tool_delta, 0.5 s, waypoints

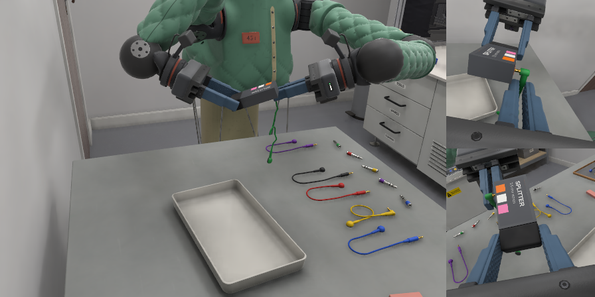R 22 300 809, 91 39 -14, -16 0 -99, 46. L 115 295 831, -92 37 13, 14 -1 99, 6. Camera 526, 0 46 89, 100 0 0

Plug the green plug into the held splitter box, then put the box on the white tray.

R500500500500500500490 L500500500500500500515
